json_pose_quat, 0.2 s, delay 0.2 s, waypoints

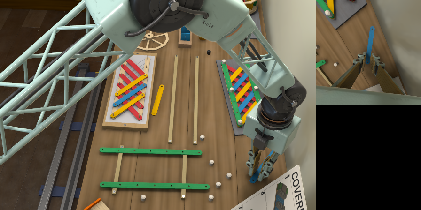R 788 369 23, 0 0 -100, 83 -56 0, 17. Camera 554 -377 1079, -6 68 -73, 100 8 0
{"arm": {"position": [0.788, 0.369, 0.023], "rotation": [0.000, 0.883, 0.470, 0.000], "gripper": 0.017}}

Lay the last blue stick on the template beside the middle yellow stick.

{"arm": {"position": [0.786, 0.371, 0.053], "gripper": 0.015}}
